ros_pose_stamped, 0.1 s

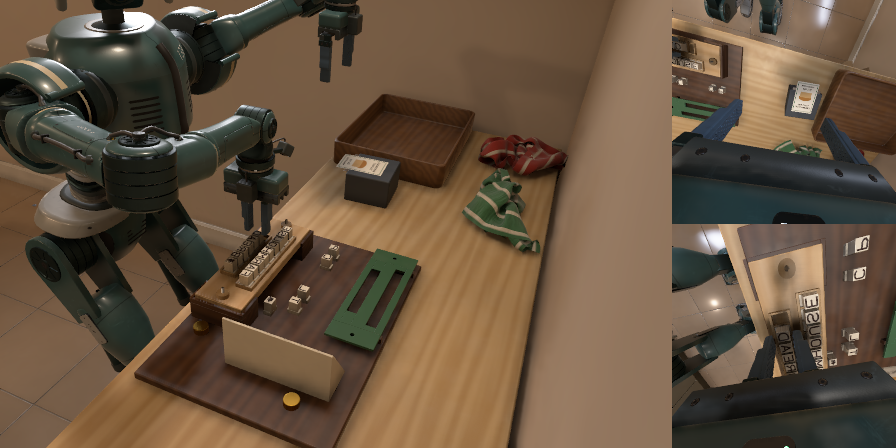R 334 -34 110, 0 0 -100, 100 1 0, 26. L 356 278 335, 0 0 -100, 0 100 0, 110. Base. Camera 781 -811 715, -29 78 -55, 92 38 6
right_pose: {position: {x: 0.3338, y: -0.0338, z: 0.1100}, orientation: {x: 0.702, y: 0.712, z: 0.001, w: 0.001}}
right_gripper: {position: 0.0257}
left_pose: {position: {x: 0.3557, y: 0.2779, z: 0.3347}, orientation: {x: 0.000, y: 1.000, z: 0.000, w: 0.000}}
left_gripper: {position: 0.1100}
base: {forward: 0.0000, left: 0.0000, turn_left: 0.000}

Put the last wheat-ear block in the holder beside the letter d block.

right_pose: {position: {x: 0.3442, y: -0.0466, z: 0.1278}, orientation: {x: 0.636, y: 0.772, z: 0.001, w: 0.001}}
left_pose: {position: {x: 0.3556, y: 0.2779, z: 0.3345}, orientation: {x: 0.000, y: 1.000, z: 0.000, w: 0.000}}
